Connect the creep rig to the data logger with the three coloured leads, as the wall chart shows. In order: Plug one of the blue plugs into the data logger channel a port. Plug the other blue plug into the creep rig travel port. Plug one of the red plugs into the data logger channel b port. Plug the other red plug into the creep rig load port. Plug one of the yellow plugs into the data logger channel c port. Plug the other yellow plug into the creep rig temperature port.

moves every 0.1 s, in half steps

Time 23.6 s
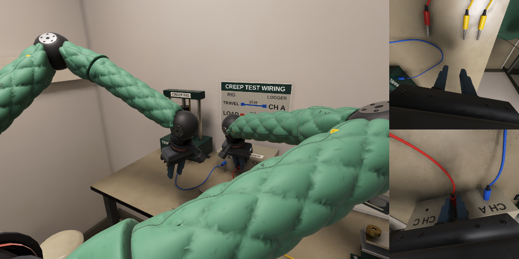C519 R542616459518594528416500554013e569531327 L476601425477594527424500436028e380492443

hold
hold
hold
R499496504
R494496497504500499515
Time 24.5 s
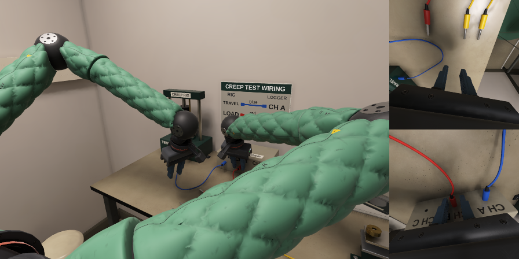C519 R541616459518594529416499554028e569531327 L476601425477594527424500436028e380492443

R495470491
R496448483500498498500 L502498498
R518440460500488498500e509494455 L523502495
R544446436500476500500e520510420 L548508493
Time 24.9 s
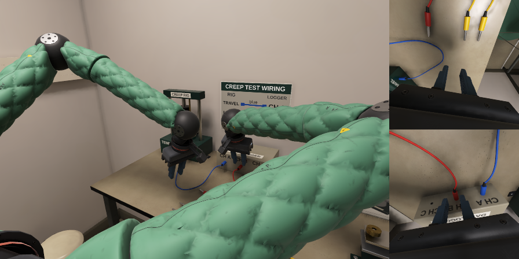C519 R542608455518594530414500551028e570529320 L478602425478594527424500436028e382492442

R567462419500468500500e527528399 L578516490
R576474412500466500500e528542393 L599520487
R576482412500464500500e524550396 L603524487
R574482412500464500500e517550399 L597522490
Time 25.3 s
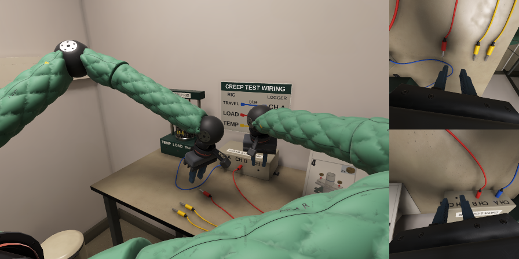C519 R558602437510594534404500529028e576537295 L498606422477594527424500435028e399499438

R569480419500466500500e510544410 L572514495
R564480425498468500500 L545506495
R547484440498476500500 L521502497
R530488460500484500500 L504498499500500498500
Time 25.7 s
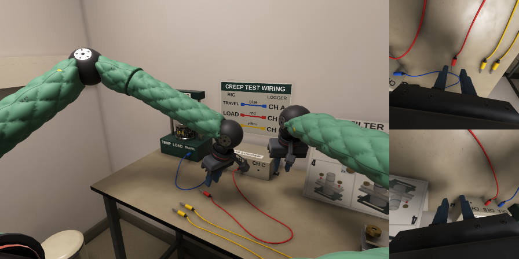C519 R572599422502594535400499507028e577545277 L509609421477594527424500435028e408505435

R515494482
hold
L498498500
hold
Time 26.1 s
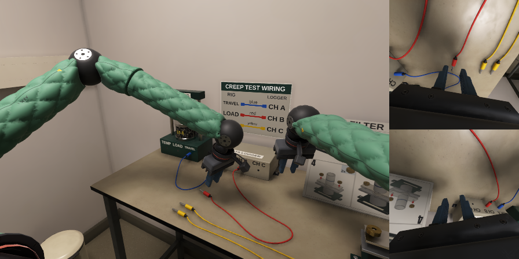C519 R574599420500594535400499503028e577547274 L509609421478594527424500435028e409505435

hold
hold
hold
L486518510
L479540521
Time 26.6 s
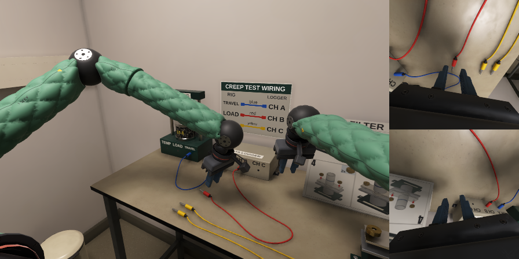C519 R574598419501594535400499504028e577547274 L509610422478594527424500435028e408505436

R496496499 L476556523e509538520
L481558517e514536514
L488548510e517534511
L494528501e517530505
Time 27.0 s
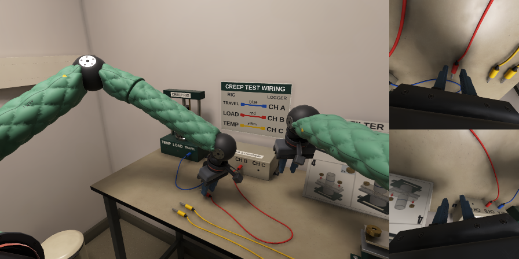C519 R574599420501594535400499504028e577547274 L505622426478594527424500435028e409510439

L496512497e514522502
hold
hold
L498496500500500500471
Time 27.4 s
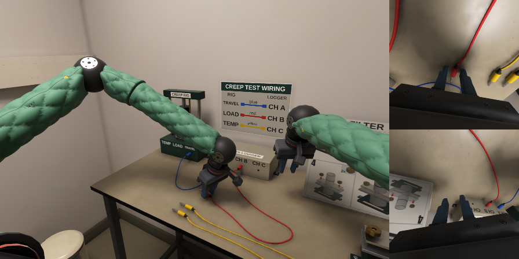C519 R574598419501594535400499504028e577547274 L505624426478594527424500435028e409511439

L498498500
hold
hold
hold
hold
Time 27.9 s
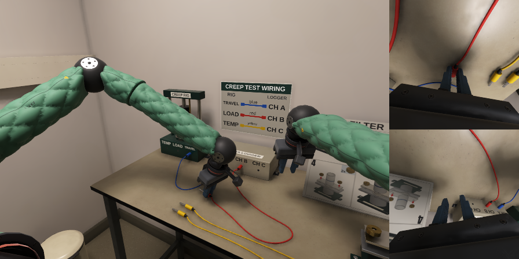C519 R574598420501594535400499504028e577547274 L505624426477594527424500435013e409511439

R467500493500494498503 L498468500500506500500
R433504486500488498500 L493440505500514500500
R400506479500482500500e500500500 L478424527500532498500e457474514
R378510475500478500500e500498502 L457430554500550500500e431474530
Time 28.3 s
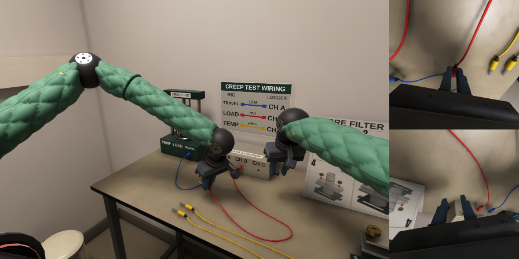C519 R563600417499594535400500496031e577547272 L504615428481594529417500445013e403506440

R364512473500474500500e501500506 L437456583500556500500e412488547
R366514474498474500500e502502510 L426488598500554500500e404508556
R367516472498474502500e502498516 L423502606500554500500e398518559
R367516472500474502500e501494522 L424502602500552502500e394522557
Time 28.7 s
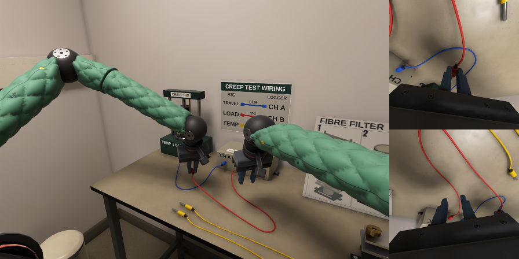C519 R534603412493594534403500478031e577547273 L490610448494594534401500483013e380504451

R367514470500474500500e502488529 L424500600502552500500e393526552
R365514469500474500500e500484540 L422500599502554500500e385532549
R371512472500476502500e501482547 L422500597500552500500e386536543
R377512473500476502500e500480553 L420500601500552500500e383542539
